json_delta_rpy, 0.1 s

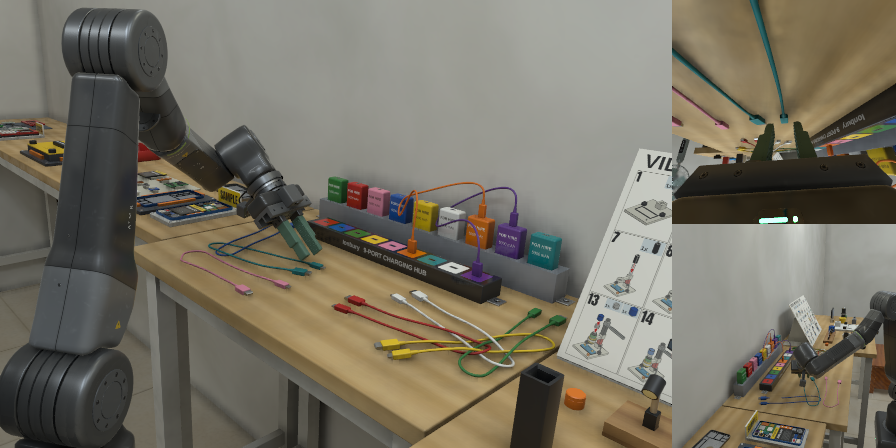R 510 82 31, 16 -69 -71, 97 22 0, 27. Base. Camera -130 -672 385, 65 70 -29, 74 -67 4

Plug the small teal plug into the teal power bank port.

{"arm": {"position": {"x": 0.9, "y": -2.8, "z": -3.5}}}
